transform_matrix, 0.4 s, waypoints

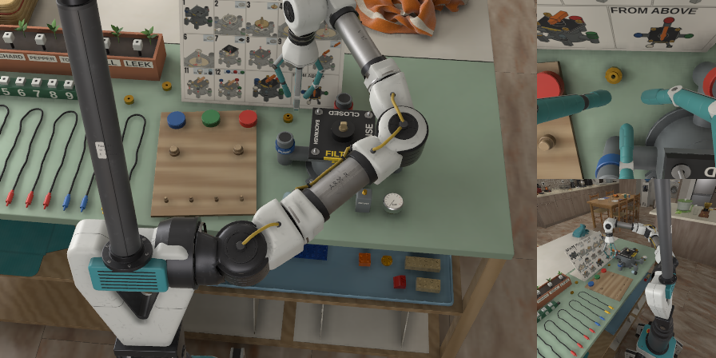R 621 -301 101, -1 4 -100, -54 -84 -3, 36, tips 0 -25 199, 21 12 199, -21 12 200. Base. Camera -538 -305 1411, 57 4 -82, 4 -100 -2
matrix: 0.845 -0.535 -0.006 0.621 -0.535 -0.844 0.039 -0.301 -0.026 -0.030 -0.999 0.101; gripper: 0.036; thumb: 0.000 -0.025 0.199; index: 0.021 0.012 0.199; middle: -0.021 0.012 0.200
base: 0.000 0.000 0.000

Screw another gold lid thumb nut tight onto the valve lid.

matrix: 0.704 -0.710 -0.014 0.637 -0.706 -0.703 0.086 -0.279 -0.071 -0.051 -0.996 0.041
